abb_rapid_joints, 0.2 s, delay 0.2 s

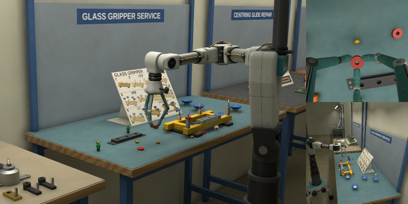R joints 89 49 -92 116 86 -87 35, 537 -180 84, 1 1 -100, 84 54 1, 26, tips 0 -19 199, 16 10 199, -17 10 199. Torso joints 381. Base. Camera -242 1658 618, 38 -90 -21, -92 -40 2
MoveAbsJ [88.6,48.6,-91.8,116.0,86.3,-86.8,35.1], vmax, fine, tool0;
g_MoveTo 25.8;
Set_thumb [0.0,-19.1,199.0];
Set_index [16.4,9.7,199.3];
Set_middle [-17.2,9.7,199.2];
Set_torso [380.8];
Set_base [0.0,0.0,0.0];

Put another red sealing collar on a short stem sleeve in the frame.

MoveAbsJ [91.2,61.5,-90.8,116.8,89.3,-89.0,22.9], vmax, fine, tool0;
g_MoveTo 11.1;
Set_thumb [0.0,-14.1,197.5];
Set_index [8.4,5.1,196.9];
Set_middle [-9.0,5.3,196.7];
Set_torso [378.9];
Set_base [-0.1,-0.1,0.0];
